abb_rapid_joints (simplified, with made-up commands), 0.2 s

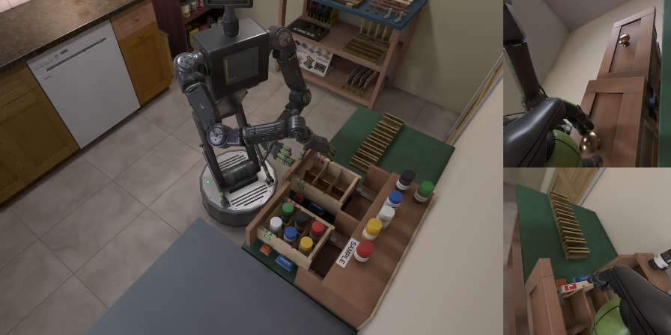R joints 65 4 -56 73 61 -74 -12, 533 98 161, 0 -1 -100, 39 92 -1, 96, tips 15 -11 123, 21 106 124, 4 106 125, -13 107 122, -28 104 102. L joints 21 17 -75 87 -96 -74 61, 477 42 87, 91 42 0, -30 64 -70, 37, tips 15 -21 124, 23 -73 126, 7 -72 125, -10 -40 66, -21 -39 60. Torso joints 457. Base. Camera 1153 -557 1213, -53 30 -79, 50 86 -1
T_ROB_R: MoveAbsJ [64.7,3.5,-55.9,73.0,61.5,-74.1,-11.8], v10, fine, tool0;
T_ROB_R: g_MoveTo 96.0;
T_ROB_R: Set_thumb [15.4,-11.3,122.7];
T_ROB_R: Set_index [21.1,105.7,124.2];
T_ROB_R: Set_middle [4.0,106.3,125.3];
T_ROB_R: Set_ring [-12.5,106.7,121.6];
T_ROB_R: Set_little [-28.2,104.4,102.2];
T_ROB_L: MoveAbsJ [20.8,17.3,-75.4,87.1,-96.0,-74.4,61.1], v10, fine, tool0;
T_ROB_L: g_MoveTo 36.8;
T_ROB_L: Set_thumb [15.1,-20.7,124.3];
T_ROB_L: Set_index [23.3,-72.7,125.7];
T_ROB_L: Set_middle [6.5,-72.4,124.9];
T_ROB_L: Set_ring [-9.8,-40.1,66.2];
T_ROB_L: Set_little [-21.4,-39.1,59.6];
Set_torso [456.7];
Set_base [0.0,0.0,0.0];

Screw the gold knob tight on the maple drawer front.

T_ROB_R: MoveAbsJ [64.1,3.7,-55.9,73.2,61.4,-73.2,-12.0], v20, fine, tool0;
T_ROB_R: g_MoveTo 87.6;
T_ROB_R: Set_thumb [15.8,-6.9,123.4];
T_ROB_R: Set_index [21.1,105.6,124.3];
T_ROB_R: Set_ring [-12.6,106.7,121.6];
T_ROB_L: MoveAbsJ [21.6,8.2,-75.1,71.8,-103.0,-91.0,90.4], v400, fine, tool0;
T_ROB_L: g_MoveTo 37.1;
T_ROB_L: Set_thumb [15.2,-21.0,124.3];
T_ROB_L: Set_index [23.4,-72.8,124.8];
T_ROB_L: Set_middle [5.8,-72.5,124.6];
T_ROB_L: Set_ring [-9.8,-40.2,65.8];
T_ROB_L: Set_little [-21.3,-39.1,59.7];
